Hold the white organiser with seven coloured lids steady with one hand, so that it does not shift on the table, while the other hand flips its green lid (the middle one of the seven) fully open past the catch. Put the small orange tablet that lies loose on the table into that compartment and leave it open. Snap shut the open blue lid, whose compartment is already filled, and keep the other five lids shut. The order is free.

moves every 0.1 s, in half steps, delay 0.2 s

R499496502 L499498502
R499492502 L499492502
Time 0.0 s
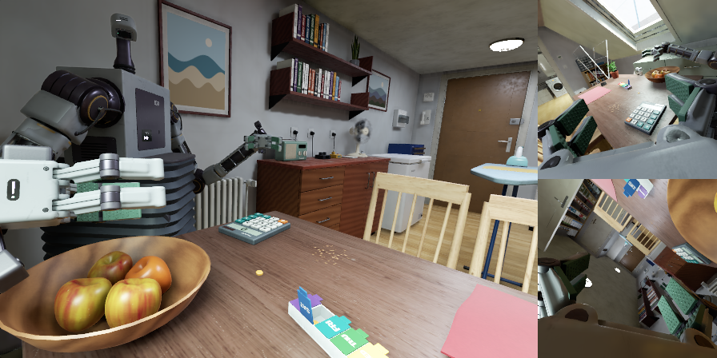C510 R463521328580507560442536573112e355553365 L494510496507507400400501493112e409563570

R499478502e501482498 L496478502e503482499
R496460502e501464498 L496462502e500464500
R496446502e501454498 L498450503e503454499
R498448503e502456497 L498450503e504456500
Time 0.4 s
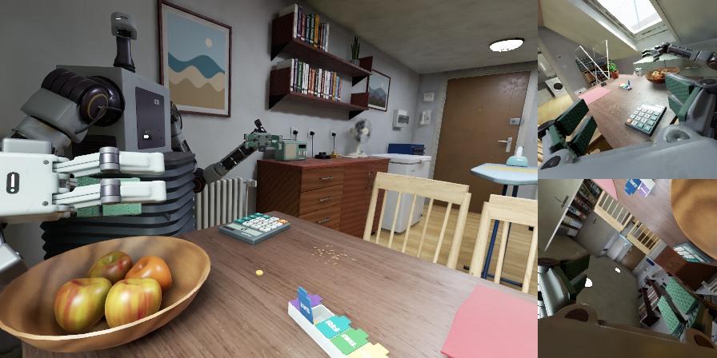C510 R463517328580507560442536573112e355549364 L494506496507507400400501493112e409559570

R499452502e502458497 L499452502e504458500
R499456502e501460498 L499456502e503458499
R499462502e502460501 L499464502e498460499
R498476503e500466504 L496476502e492468497
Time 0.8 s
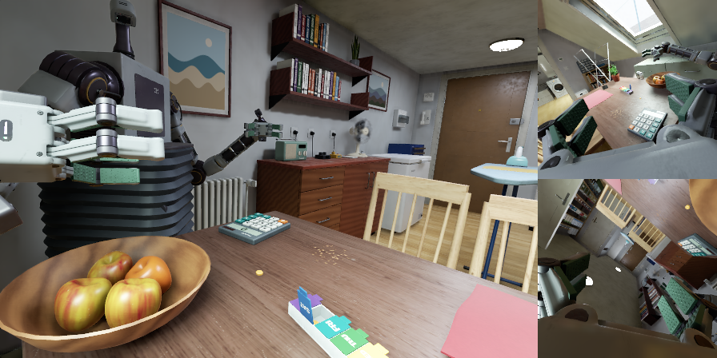C510 R463508328580508560442536573112e355542364 L494497496507507400400501493112e410552570

R496490502
hold
hold
hold
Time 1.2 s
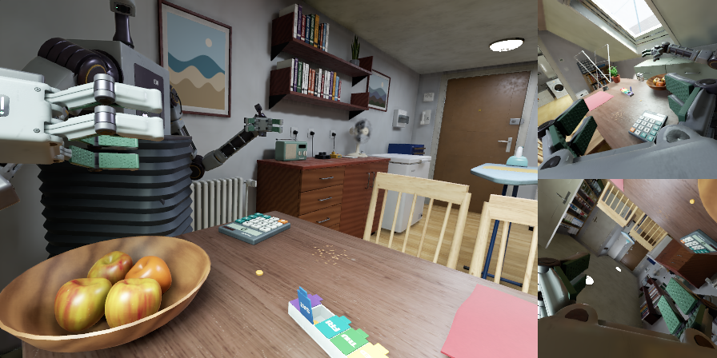C510 R462504328580507560442536573112e355535365 L494493496507507400400501493112e408546570

hold
R506504506494500501460
R516516512487498501460
R531532522479496503460
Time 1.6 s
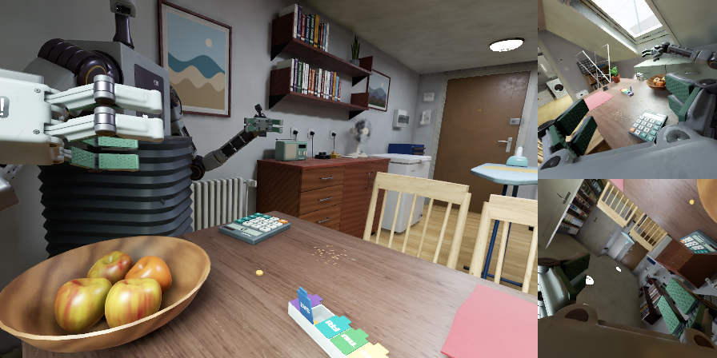C510 R463505329580509560442537572111e355535364 L494493496507507400400501494112e409546570

R541546528471496505460
R546554531465496507469
R548556533464496508500
R549554531464496508500
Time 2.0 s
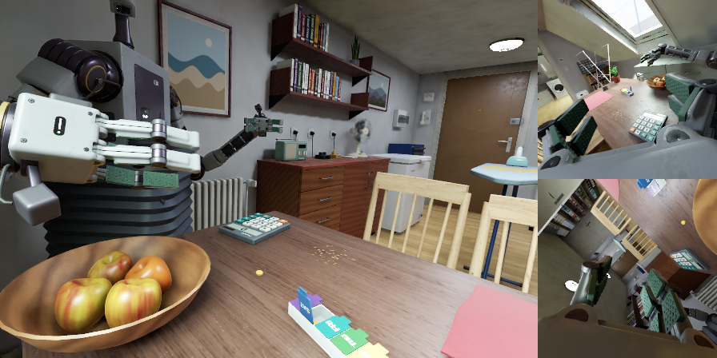C510 R472515334577524559438548562049e356534362 L494493496507507400400501493112e409546570

R547554530464496508500
R546552529464496508500
R545550526464496508500
R543546522465496507500
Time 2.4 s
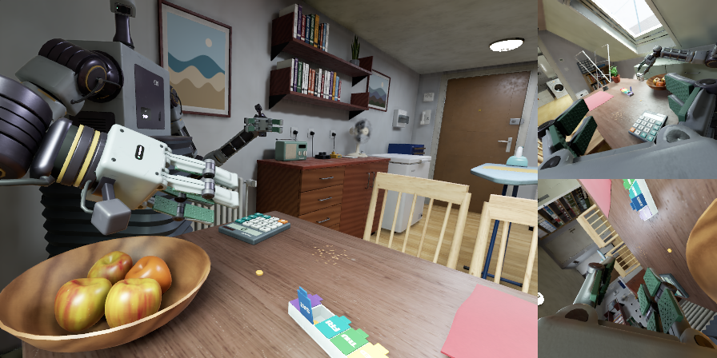C510 R482527339573541554433558547050e358533360 L494493496507507400400501493112e409546570

R539544520465496507500
R536540518464496508500
R535538515463496510500
R533536511466496509500
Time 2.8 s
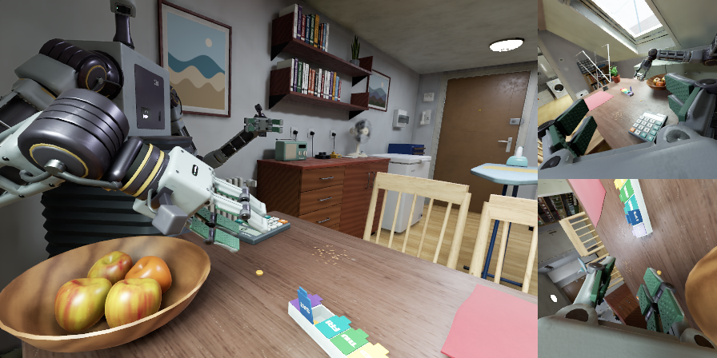C510 R491538344569558544428564528050e360530355 L494493496507507400400501493112e409546570

R532532509466498509500
R529528506464498508500
R526522504464496508500
R523518500466496509500
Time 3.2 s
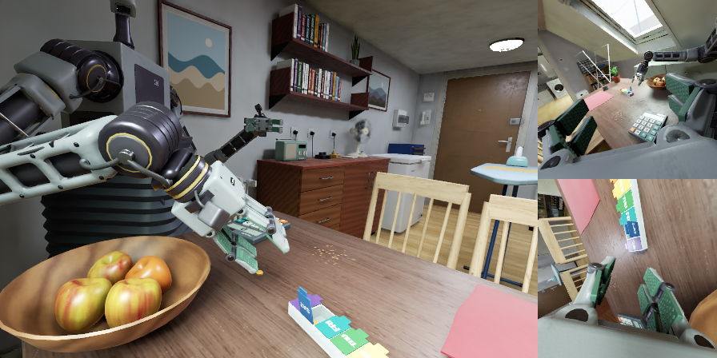C510 R500547346562574526422563506050e366523347 L494493496507507400400501493112e408546570

R523514498466496509500
R521510497464496508500e536460468
R519506496464496508500
R518500495466496509500
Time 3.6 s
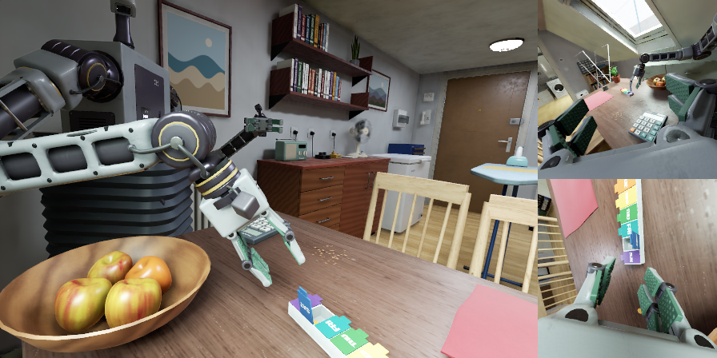C510 R505552345556583507418556487050e373515341 L494493496507507400400501493112e408546570

R518494495466496509500
R514490492466496509500
R513486491464496508500
R512480489464496508500
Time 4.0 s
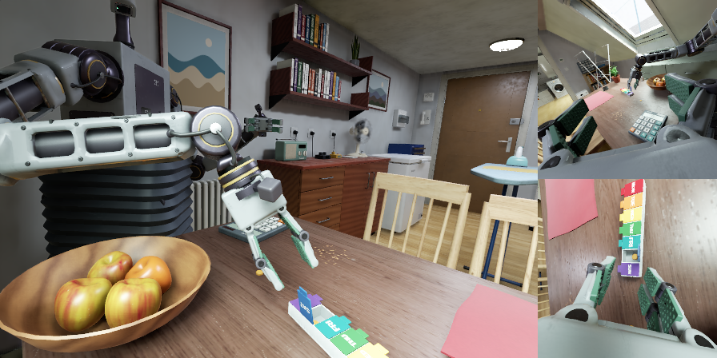C510 R509552344550586487415544471050e381508336 L494493496507507400400501493112e408546570

R512476489466496509500
R511474486466496509500
R511472486466496509500 L499498502
R510470488466496509500
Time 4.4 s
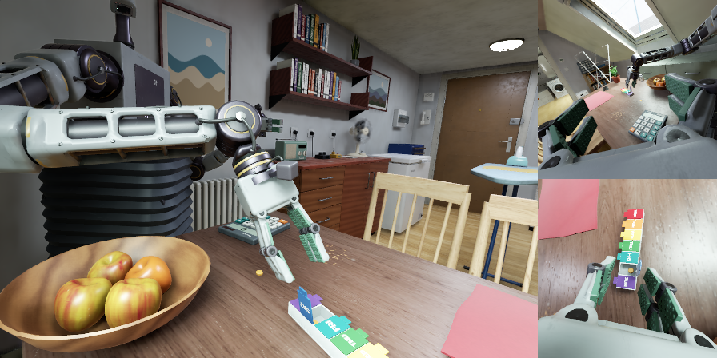C510 R512548340545583465414529458050e389504335 L494493496507507400400501493112e408546570

R510468488464496508500
R508470486464496508500
R508470486467496508500
R506476490475498506500
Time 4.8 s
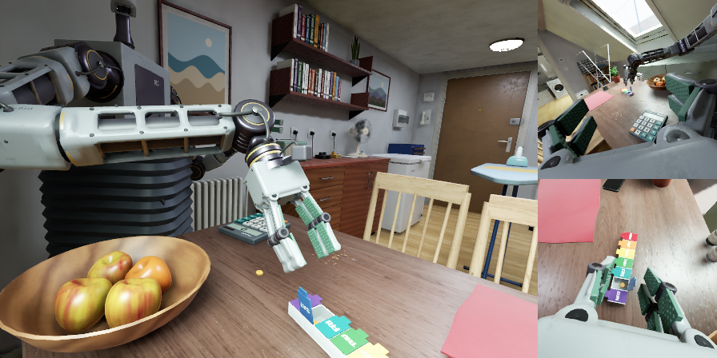C510 R515543337541575448414513450050e395504336 L494493496507507400400501493112e408546570

R503482495483498504500
R501490498491498504500
R499494502497500501500
hold
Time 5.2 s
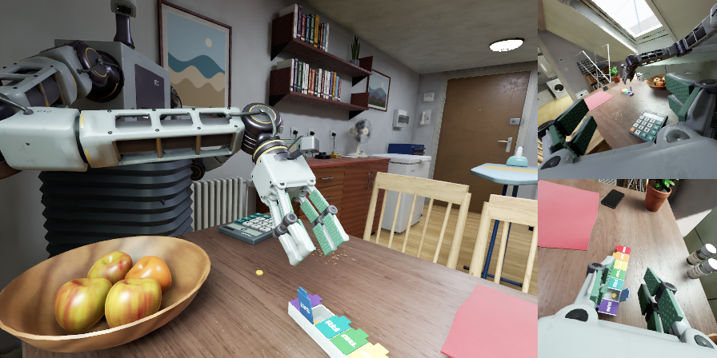C510 R517539335539567437415500447050e399505337 L494493496507507400400501493112e408546570

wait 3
R496494502
hold
R496494502
hold
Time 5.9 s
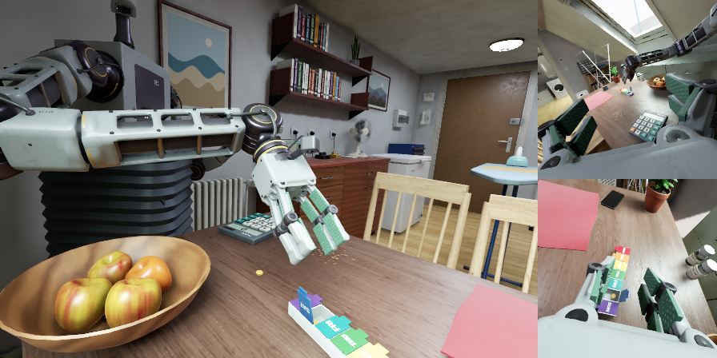C510 R516538335539567437415500448050e399505337 L494493496507507400400501493112e408546570

hold
R490502496500500500464
R482506491
R475510487
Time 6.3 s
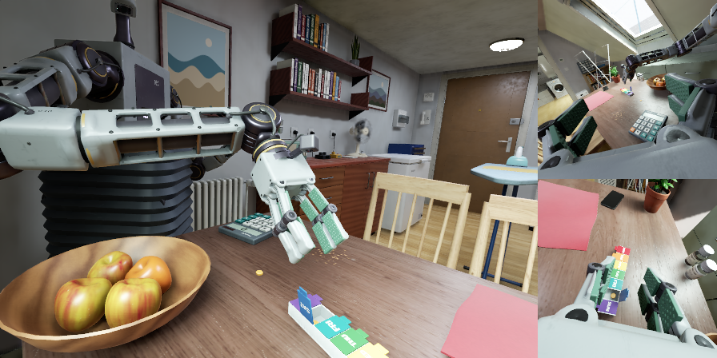C510 R516538335539567437415500448050e399505337 L494493496507507400400501493112e408546570

R474512486
R472512487
R472514487e481474486
R477518488e483480489
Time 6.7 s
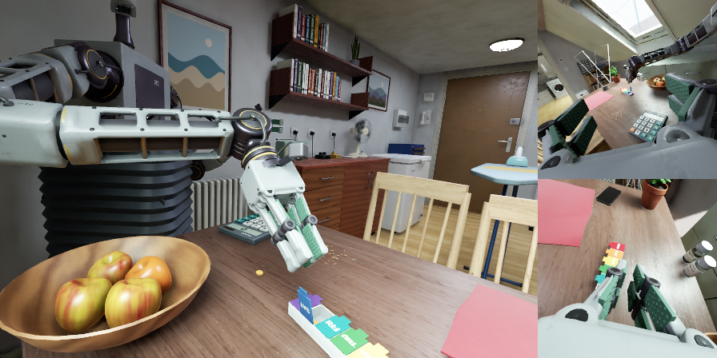C510 R510542332539567437415500448014e393500334 L494493496507507400400501494112e408546570

R482524491
R492530497
R504530505
R524518518
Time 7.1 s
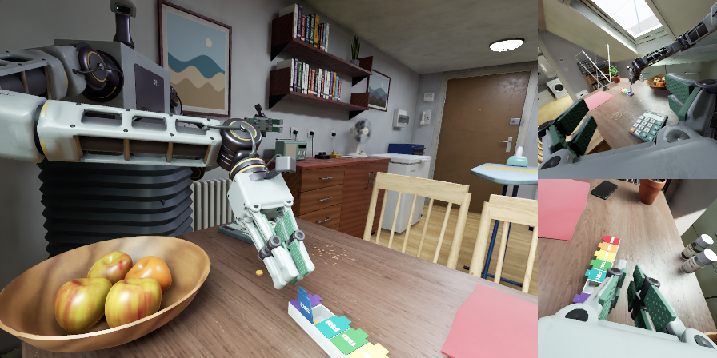C510 R507548330539567437415500448014e390498332 L494493496507507400400501493112e408545570

R540506527
R548504533
R547508534
R542516531
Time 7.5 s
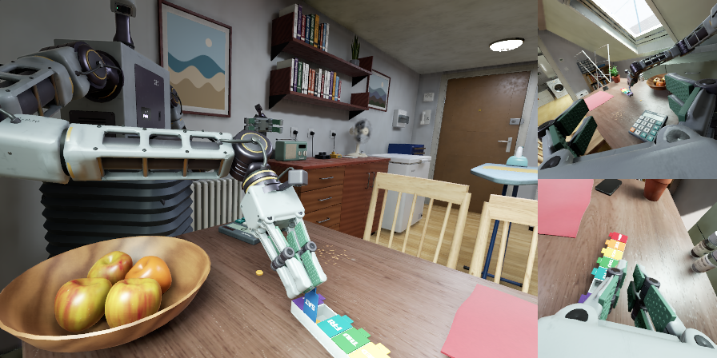C510 R515552334539567437415500448014e397508338 L494493496507507400400501493112e408545570

R535522524
R523526517
R509526508
R501526503
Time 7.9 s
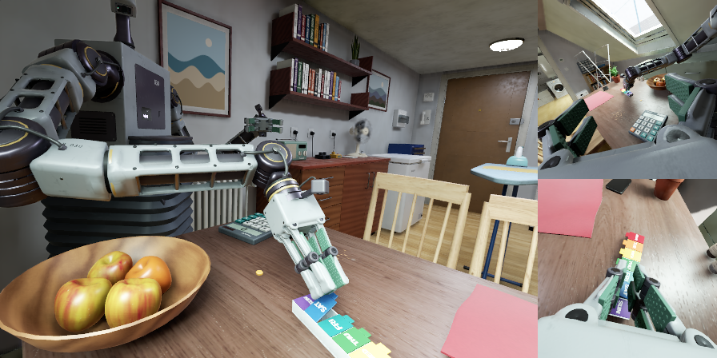C510 R523557340539567437415500448014e405515345 L494493496507507400400501493112e408545570

R499522502
R497520501
R496526502
R496526502
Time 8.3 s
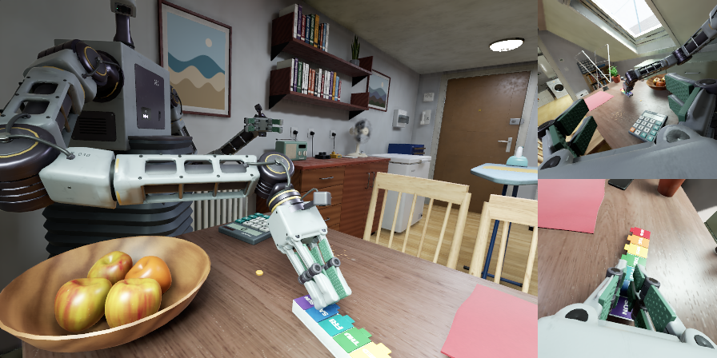C510 R524561340540566437415501447013e405517346 L494493496507507400400501493112e408545570

hold
hold
R497514501
R496504500502500501540
R491486499502500501540e497488489
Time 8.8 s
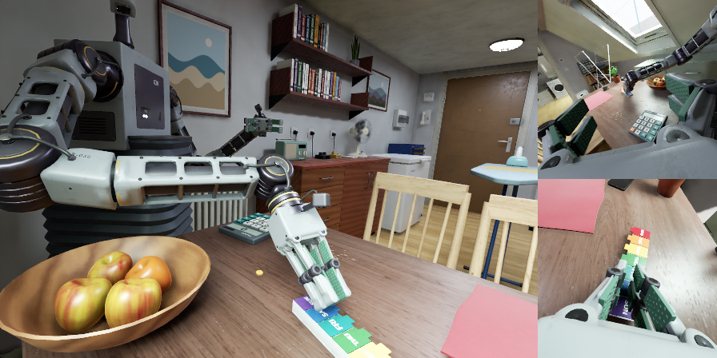C510 R524561340540566436415500448013e405517346 L494493496507507400400501494112e409545570

R486472496500500500540
R482472491498500499540
R481484493498500499529
hold
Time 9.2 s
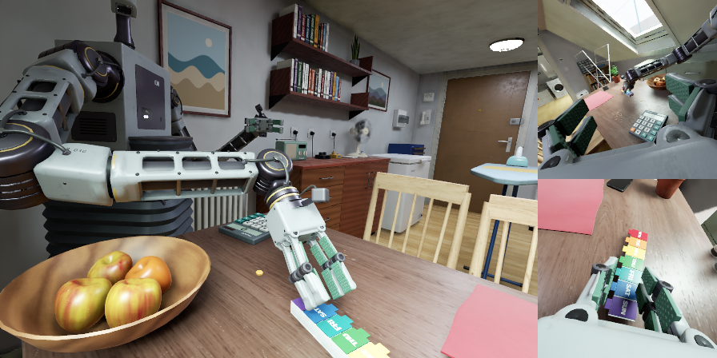C510 R522558339540566436415500447063e403514343 L494493496506507400400501494112e409546570

hold
R499496502
hold
R497496501
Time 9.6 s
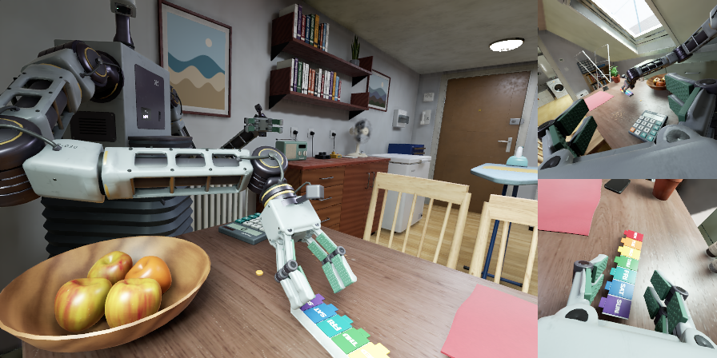C510 R521558338540566436415500448071e402514343 L494493496507507400400501493112e409546570

R499504502
R499512502
R501520503500502500500
R502524504500504500500
R502522504
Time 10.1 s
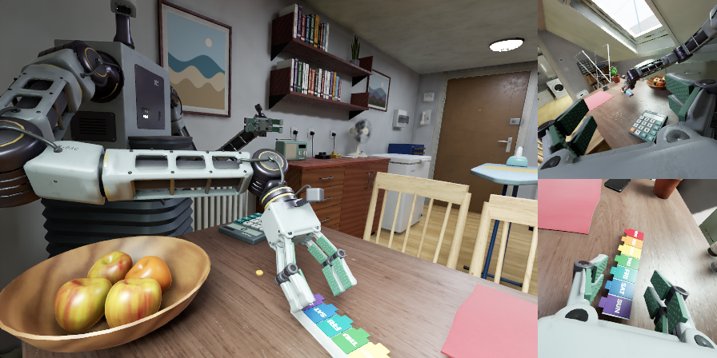C510 R521559338540566436415500448071e402514343 L494493496507507400400501494112e409546570

R501516503498502499500
R499506502
hold
hold
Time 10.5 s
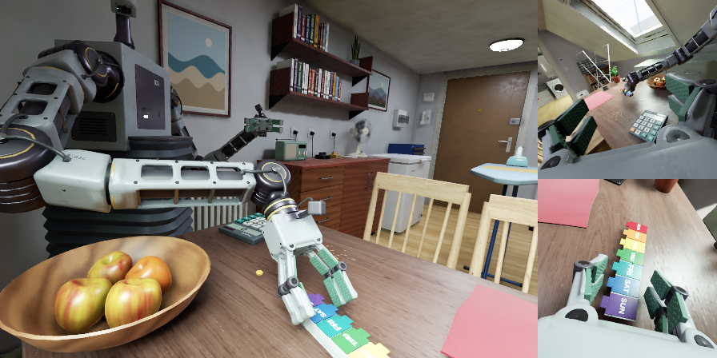C510 R521565338538565435414500449071e404517346 L494493496507507400400501493112e409546570

R499496502500500500474
hold
hold
hold
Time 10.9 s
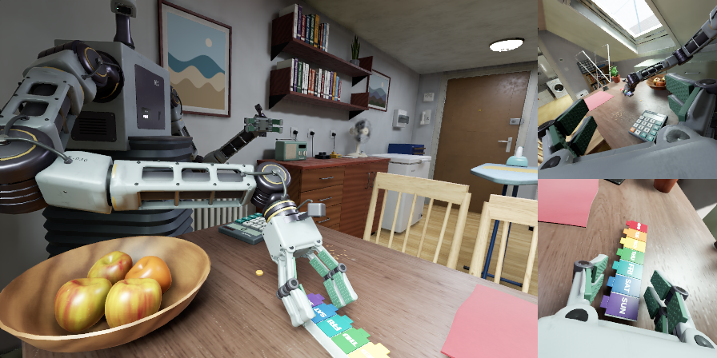C510 R522565339538565435414500450067e404517346 L494493496507507400400501493112e409546570

hold
hold
hold
R497496501500500500490
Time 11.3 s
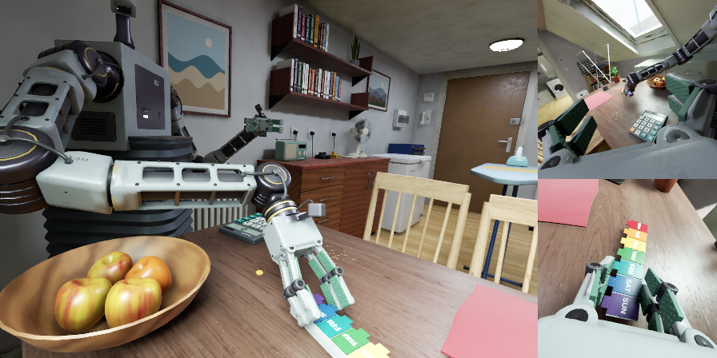C510 R522565339538565434414500450052e404517346 L494493496507507400400501493112e409546570

hold
hold
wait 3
R499482502 L504494498499502506460
R500468504 L511492493497506512460
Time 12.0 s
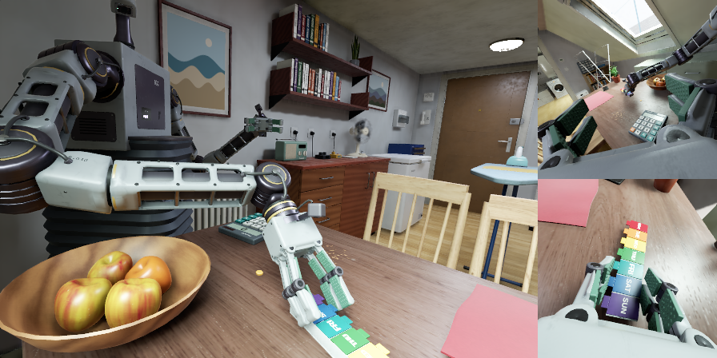C510 R521565338538565434414500450052e404517346 L494493496507507400400501493112e409546570

R498456518501494498500 L519490488497510519460
R499456539500486500500 L528490485495512527460
R498468567500476500500e495490492 L533486481494514532475
R499484589498468499500e494494494 L533486478494514532500
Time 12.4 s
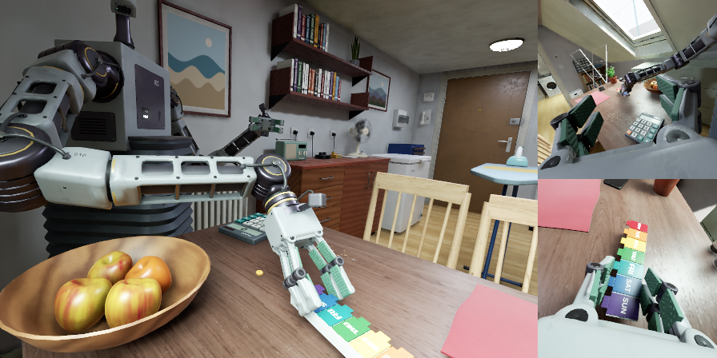C510 R521559341540566436415500447052e403515344 L498492494500506400401489499074e416543569

R499494599498464499500e494500499 L537490476494512532500
R500498602500464500500e498506503 L540496471498508534500
R499498603500462500500e500506504 L545502462499504535500
R499498603500462500500e501508506 L549510455502502534500
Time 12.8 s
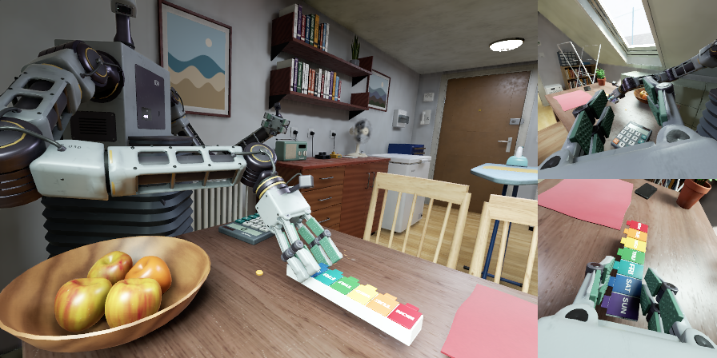C510 R522556360554565447430500428052e401514343 L506490488489500401407465510060e427538564

R499496603500462500500e506508509 L552516450502498534500
R500494602500464500500e508510510 L556520445505494534500
R499496603500464500500e511512512 L556526441509492531500
R499498603500462500500e513512513 L558530437511490531500
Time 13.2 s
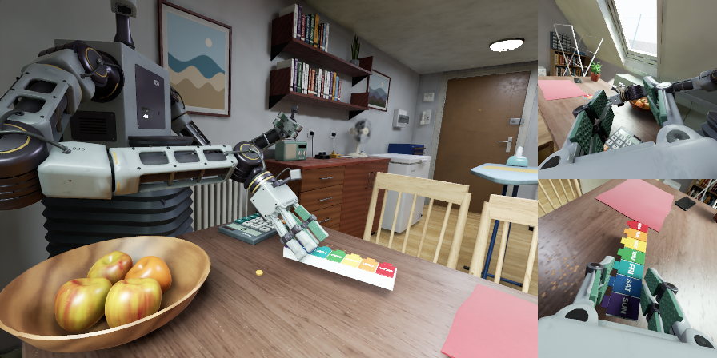C510 R522556380565566462450499413052e401515344 L516493479488499401418444511060e434535559

R499496603501462498500e515512514 L558534435511488531500
R499498599501464498500 L555540435511486531500
R497510583500470500500 L549546436514484530500
R497522562500478500500 L544550438514480527500
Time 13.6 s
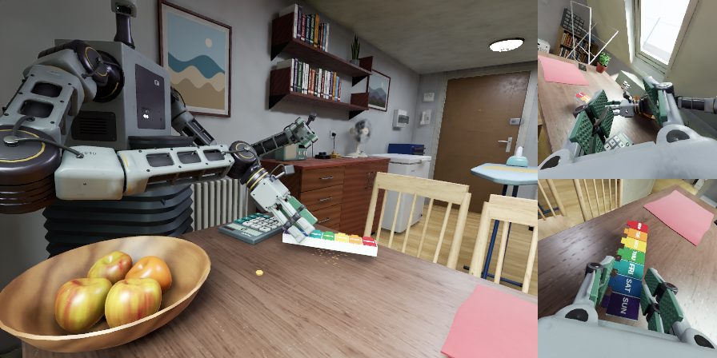C510 R522556405574565484480500402052e405519347 L530501463494504400436423501060e443529549

R498534534500488500500 L534556441515478526500
R498538511 L526562443513476525500
R499532502 L516566449514472523500e488514474
R497522501 L506574452513472520500
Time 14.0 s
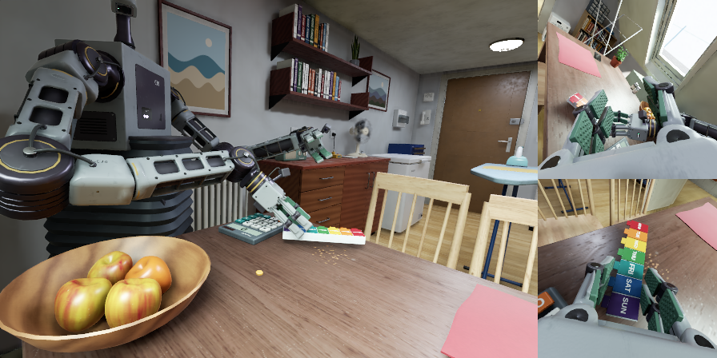C510 R522563416575566494493499400052e405522350 L540513449505515401455412485060e446527544

R496514500500500500500 L496576457514470516500
L491580461515468514500
L488582462515468514500
L485582464515470514500e468526483
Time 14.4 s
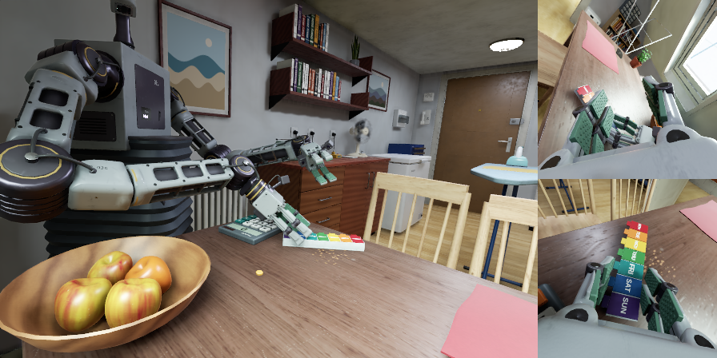C510 R522565416576565495493500400052e405523351 L541529438522526406473409468060e440532541

L484580466513470513500
L485576467511472512500
L493562474507482507500
L497548482505490503500
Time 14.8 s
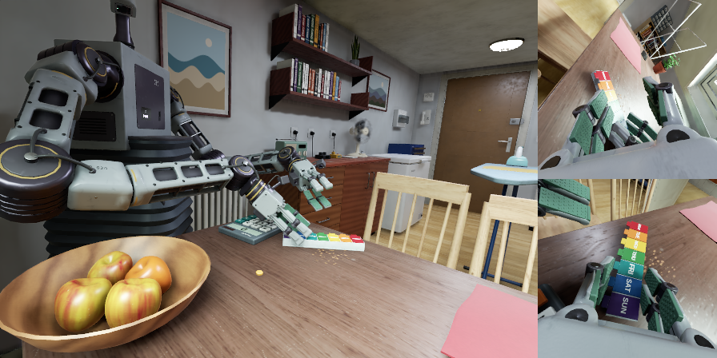C510 R522565416576564495493500400052e405523351 L538548430539539416491411455060e434537536

L502536489
L503524492
L502512497
hold
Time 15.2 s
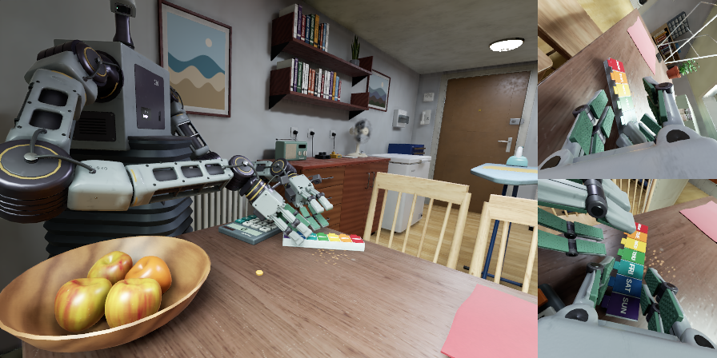C510 R522565416576564495493500400052e405523351 L538557426544542421497412452060e433538533

hold
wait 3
L498496503
L500494504
hold
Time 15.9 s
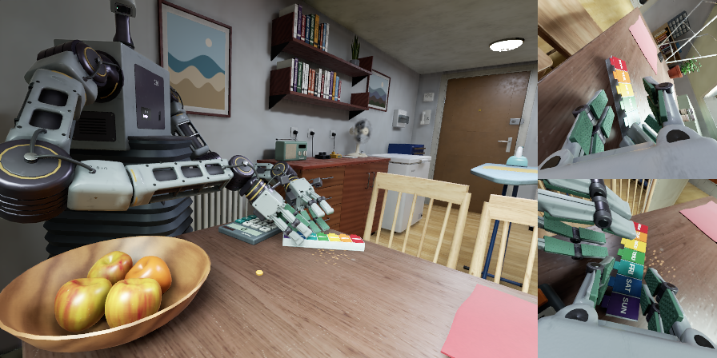C510 R522565416576564495493500400052e405523351 L538559425544542421497413452060e433537532

hold
hold
L504496493500502500500
L510496485
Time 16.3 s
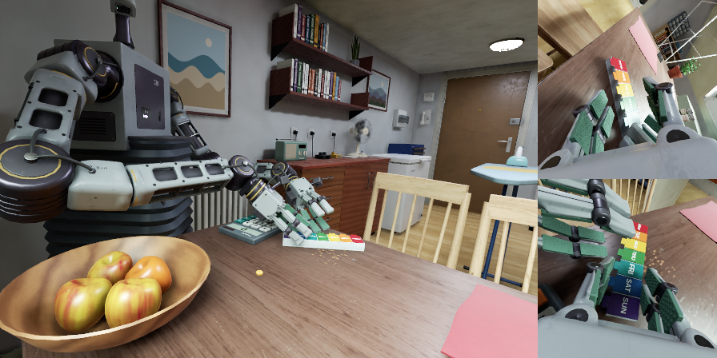C510 R522565416576564495493500400052e405523351 L538559426544542421497413452060e433537533

L508496479500502500500
L502498478
L500498481
L498498485
